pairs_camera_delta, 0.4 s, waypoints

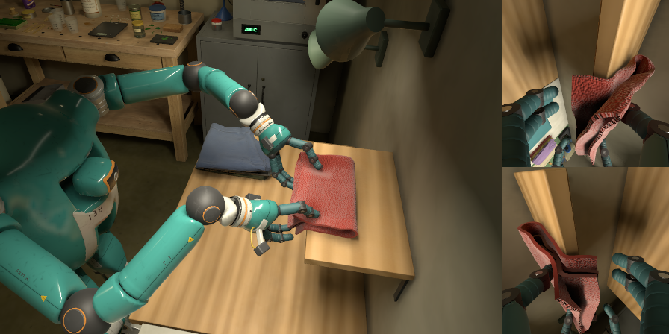R 105 124 809, 81 23 55, -57 54 62, 72, tips 0 -46 145, 12 43 147, -12 43 147. L 134 18 930, 65 76 -5, 57 -53 -62, 71, tips 0 46 146, 12 -43 146, -12 -43 146. Base. Camera 1783, 3 -75 -66

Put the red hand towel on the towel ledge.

R: position x=+0 y=+4 z=+2 rotation rx=+0.0 ry=-0.1 rz=+0.2 grip=-15 thumb thumb_x=+0 thumb_y=+7 thumb_z=+1 index index_x=+0 index_y=+0 index_z=+0 middle middle_x=+0 middle_y=+0 middle_z=+0 | L: position x=+1 y=+5 z=+3 rotation rx=+0.3 ry=-0.3 rz=+0.3 grip=-15 thumb thumb_x=+0 thumb_y=-6 thumb_z=-1 index index_x=+0 index_y=+0 index_z=+0 middle middle_x=+0 middle_y=+0 middle_z=+0
